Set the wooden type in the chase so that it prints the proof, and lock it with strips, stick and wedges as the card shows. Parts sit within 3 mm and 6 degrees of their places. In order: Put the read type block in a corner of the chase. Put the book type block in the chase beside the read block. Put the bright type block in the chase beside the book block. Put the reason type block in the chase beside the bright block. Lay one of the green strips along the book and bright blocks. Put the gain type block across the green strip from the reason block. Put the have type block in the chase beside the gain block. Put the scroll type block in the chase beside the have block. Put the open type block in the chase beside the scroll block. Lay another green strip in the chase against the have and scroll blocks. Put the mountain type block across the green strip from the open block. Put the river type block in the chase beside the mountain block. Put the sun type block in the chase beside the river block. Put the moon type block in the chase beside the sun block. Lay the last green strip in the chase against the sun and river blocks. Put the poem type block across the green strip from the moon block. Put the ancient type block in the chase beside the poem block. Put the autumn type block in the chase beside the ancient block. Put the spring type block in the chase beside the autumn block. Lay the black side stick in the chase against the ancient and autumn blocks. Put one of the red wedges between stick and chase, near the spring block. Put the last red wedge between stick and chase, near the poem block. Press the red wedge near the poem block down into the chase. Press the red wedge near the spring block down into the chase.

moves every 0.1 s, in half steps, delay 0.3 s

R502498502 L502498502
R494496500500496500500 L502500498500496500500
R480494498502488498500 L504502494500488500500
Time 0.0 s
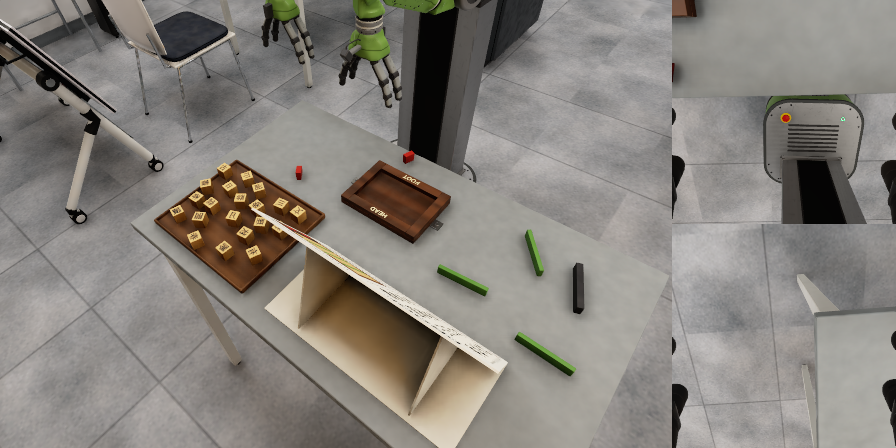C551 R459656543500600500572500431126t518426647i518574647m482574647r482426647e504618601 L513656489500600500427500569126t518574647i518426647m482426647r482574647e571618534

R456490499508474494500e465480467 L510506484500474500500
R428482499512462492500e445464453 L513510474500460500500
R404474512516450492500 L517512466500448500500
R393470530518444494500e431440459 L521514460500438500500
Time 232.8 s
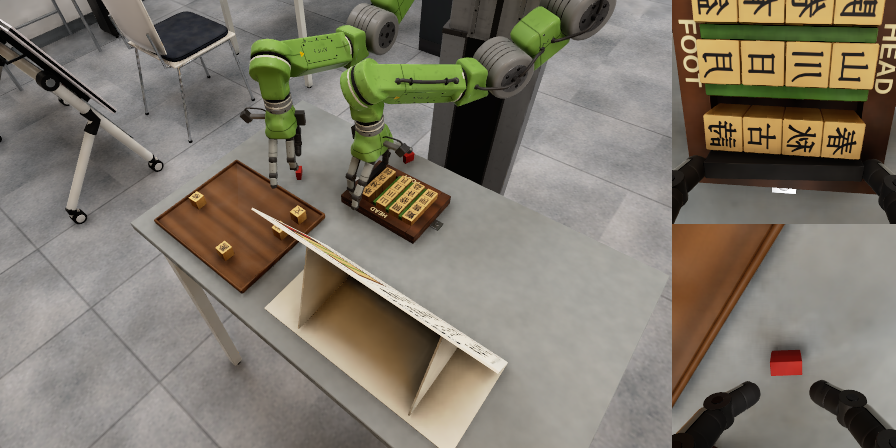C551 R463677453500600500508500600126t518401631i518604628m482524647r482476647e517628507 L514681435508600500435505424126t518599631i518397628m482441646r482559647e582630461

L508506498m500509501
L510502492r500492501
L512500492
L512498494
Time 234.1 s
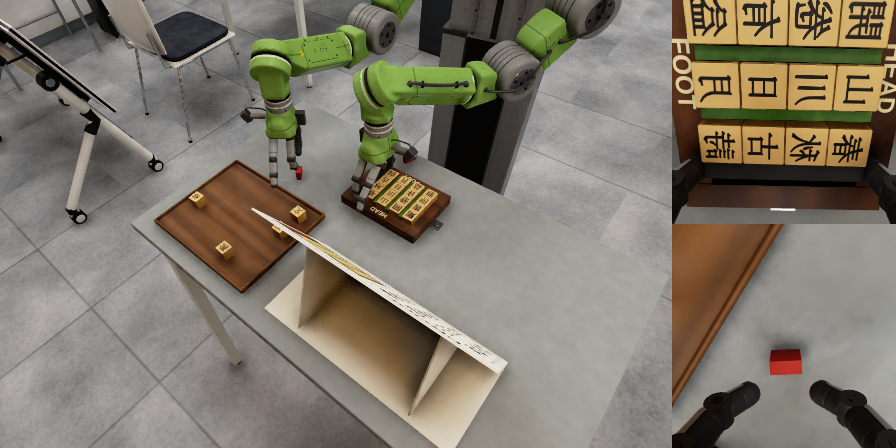C551 R463677453500600500508500600126t518401631i518604628m482524647r482476647e517628507 L517683434504600497435500424126t518599631i518397628m482442647r482559646e586633462

hold
Lm500498500r500502500
Lm500498500r500503500
Lm500498500r500505499
Lm500498500r500505499
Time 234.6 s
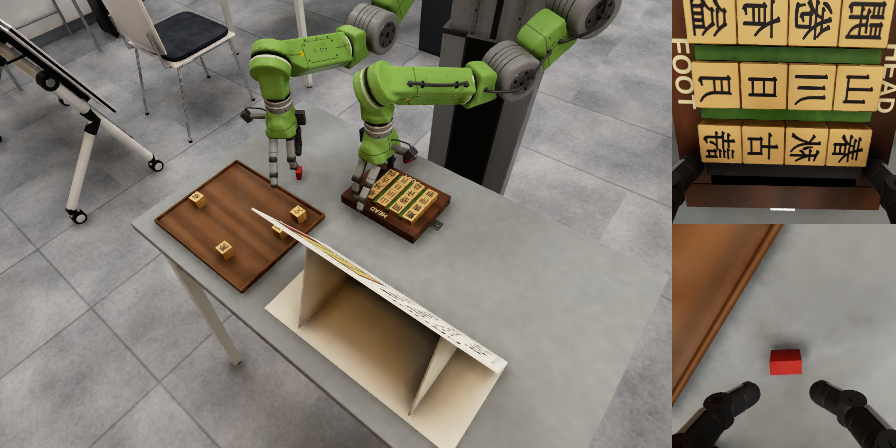C551 R463677453500600500508500600126t518401631i518604628m482524647r482476647e517628507 L517683434504600496435500424126t518599631i518397628m482438647r482562647e586633462

Lr500505499
Lr500502500
R502500502 L502496500m500499500
R502510502 L502488500
R502522502500498500500 L504476500m500498500r500499500
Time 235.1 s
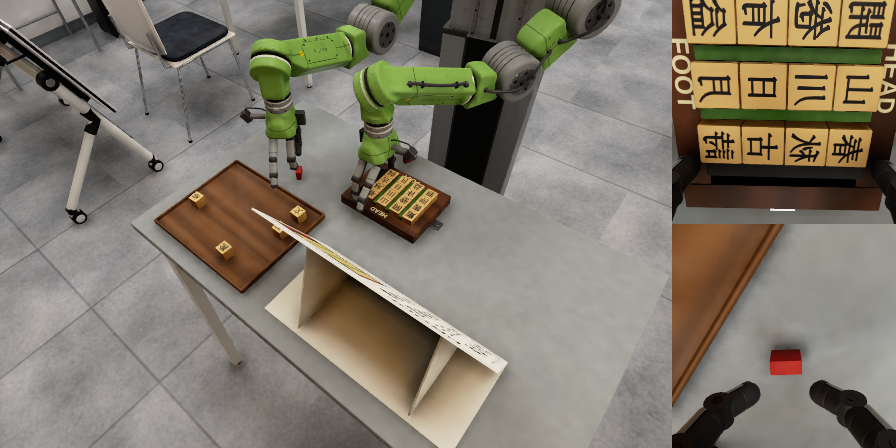C551 R463677453500600500508500600126t518401631i518604628m482524647r482476647e517628507 L517683434504600497435500424126t518599631i518397628m482436647r482568646e586633462

R502530502 L506458500m500498500
R502532502500498500500 L512442496m500498500
R502526500 L530442485
R502518500 L549452473m500499500
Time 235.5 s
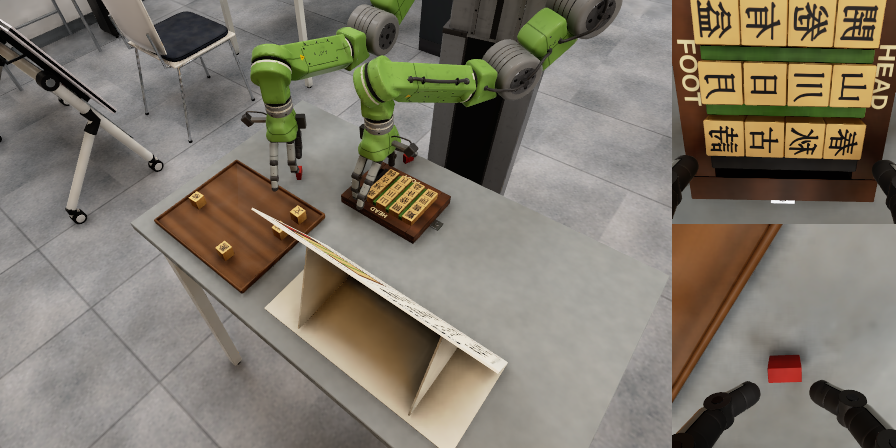C551 R463682453500600500507500600126t518401631i518604628m482524647r482476647e517630507 L517678434504600496435500424126t518599631i518397628m482434647r482567646e586631462

R504508502 L573464459502500500500
L591472448
L601476444502500502500
L603476442502500502500
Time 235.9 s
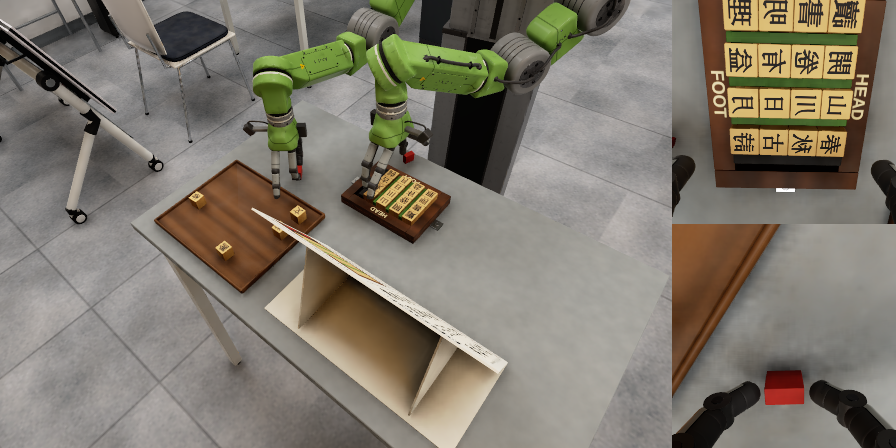C551 R463686453500600500507500600126t518401631i518604628m482524647r482476647e517631508 L527667428503600497435500424126t518599631i518397628m482433647r482567646e592628462

L605476440502500500500
L603476442502500500500
L593478448502500500500
L579482456
